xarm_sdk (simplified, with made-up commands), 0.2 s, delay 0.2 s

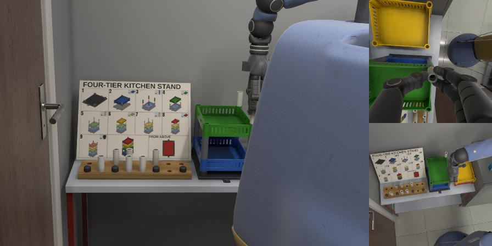R 593 -212 252, -5 2 -100, -91 40 6, 7, tips 0 -15 175, 15 16 177, -15 14 177. Camera -477 667 641, 82 -47 -31, -48 -87 5
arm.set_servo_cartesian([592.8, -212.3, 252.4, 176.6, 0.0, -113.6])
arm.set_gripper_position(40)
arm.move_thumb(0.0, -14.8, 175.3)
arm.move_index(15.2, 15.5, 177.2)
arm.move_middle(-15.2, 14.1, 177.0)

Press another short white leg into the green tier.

arm.set_servo_cartesian([592.3, -212.0, 243.1, 176.6, 0.0, -113.6])
arm.set_gripper_position(0)
arm.move_thumb(0.0, 11.7, 161.5)
arm.move_index(15.2, -6.7, 167.7)
arm.move_middle(-15.2, -6.0, 167.3)
